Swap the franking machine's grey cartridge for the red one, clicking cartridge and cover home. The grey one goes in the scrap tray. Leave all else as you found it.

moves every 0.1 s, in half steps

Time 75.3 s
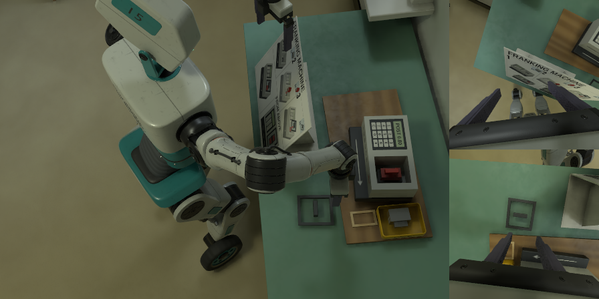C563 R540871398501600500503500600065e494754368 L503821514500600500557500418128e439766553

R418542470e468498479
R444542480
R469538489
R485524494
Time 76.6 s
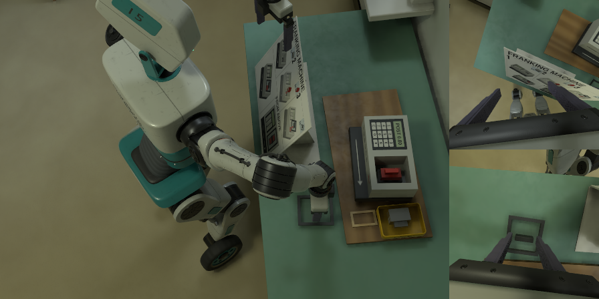C563 R529890395499600500502500600065e499760367 L503821514500600500557500418128e439766553

R498514501
R500504500
hold
R500500500500500500472
R500500500
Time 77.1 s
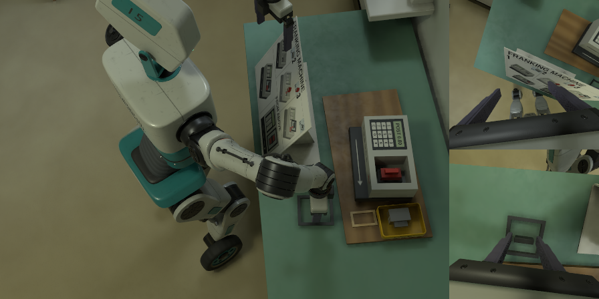C563 R529892395499600500502500600065e500761367 L503821514500600500557500418128e439766553

hold
hold
hold
hold
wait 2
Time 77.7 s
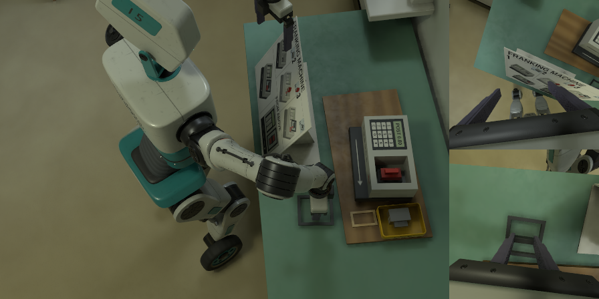C563 R529892395499600500502500600049e500761367 L503821514500600500557500418128e439766553

R500486500
R502468499
R505448502
R510432506500500500500
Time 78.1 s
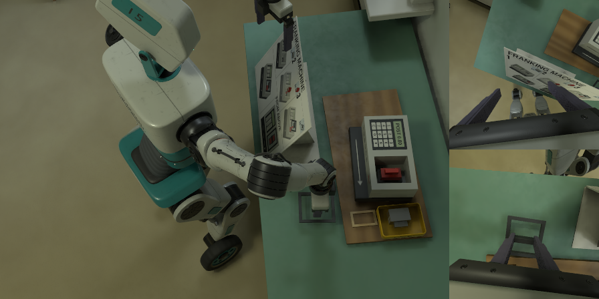C563 R530883395500600500502500600049e495757366 L503821514500600500557500418128e439766553

R524418510
R541414517502500499500
R558424523
R573438526502500499500
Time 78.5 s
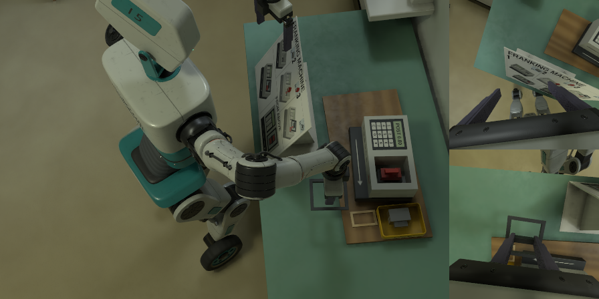C563 R540866399500600501502499600049e488754364 L503821514500600500557500418128e439766553

R582454530504500498500
R583468532503500496500
R572482527503500496500
R557490521
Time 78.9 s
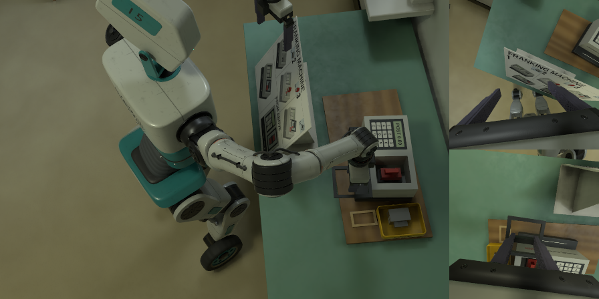C563 R556859405501600503502497600049e497758367 L503821514500600500557500418128e439766553

R551492518503500496500
R553494519
R569494526503500496500
R585494531503500496500
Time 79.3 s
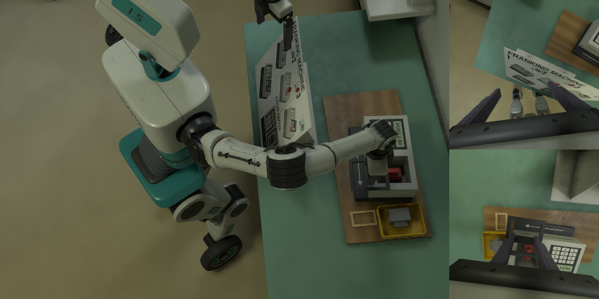C563 R570858410503600504502496600049e506761373 L503821514500600500557500418128e439766553

R591496533503500496500
R586498533503500496500
R566506526502500495500
R544510515502500495500
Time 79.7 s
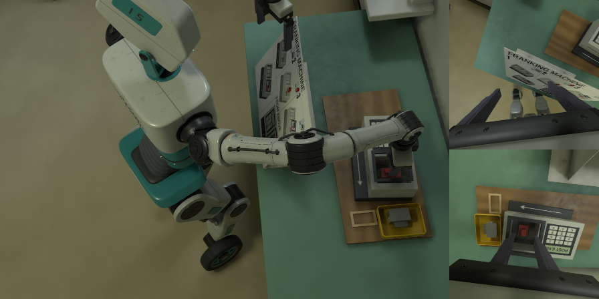C563 R586859416504600505502494600049e517767384 L503821515500600500557500418128e439766553

R522506506
hold
hold
R500500500
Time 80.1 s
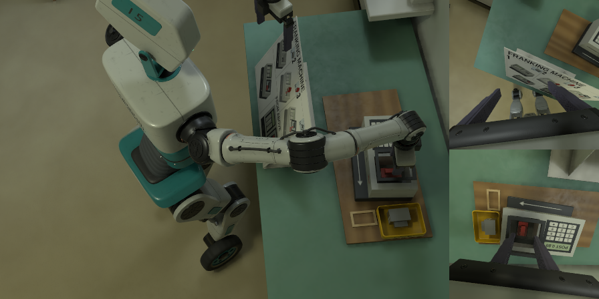C563 R588859417506600506502494600049e518769386 L503821514500600500557500418128e439766553

R500502500
R499510498
R499518498
R499520498
